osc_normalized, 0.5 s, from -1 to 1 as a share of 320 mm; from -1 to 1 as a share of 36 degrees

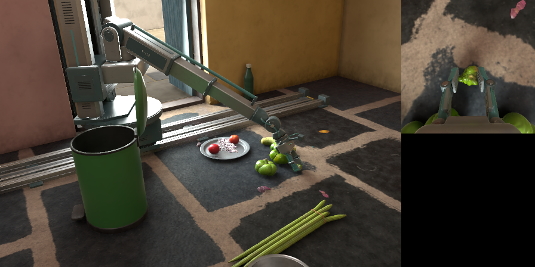R 879 -292 30, 49 -29 -82, -51 -86 0, 38. Base. Camera 543 -1853 923, -6 91 -41, 100 4 -6

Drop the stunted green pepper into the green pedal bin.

[-0.199, -0.157, 0.264, 0.102, 0.012, -0.230, 0.38, 0.000, 0.000, 0.000]
